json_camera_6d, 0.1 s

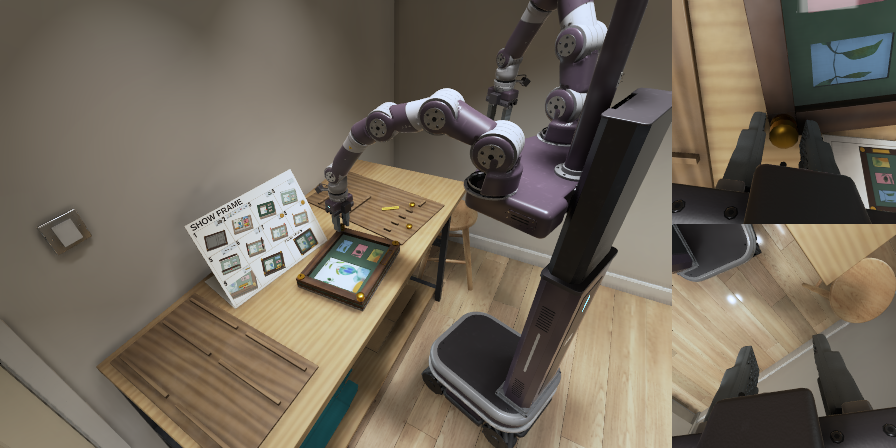R 594 -375 1328, 9 79 60, -48 -50 72, 50. L 21 4 1340, 9 79 60, -74 46 -49, 33. Base. Camera 870, -9 -80 -60
{"right": {"position": [0.594, -0.375, 1.328], "rotation": [-0.871, 0.353, -0.341, -0.483, -0.496, 0.721], "gripper": 0.050}, "left": {"position": [0.021, 0.004, 1.340], "rotation": [0.665, 0.402, -0.629, -0.741, 0.459, -0.490], "gripper": 0.033}, "base": [0.000, 0.000, 0.000]}

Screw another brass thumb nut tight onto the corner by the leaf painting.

{"right": {"position": [0.594, -0.375, 1.328], "rotation": [-0.871, 0.352, -0.341, -0.483, -0.496, 0.721], "gripper": 0.050}, "left": {"position": [0.020, 0.003, 1.341], "rotation": [0.664, 0.403, -0.630, -0.742, 0.458, -0.489], "gripper": 0.015}, "base": [0.000, 0.000, 0.000]}
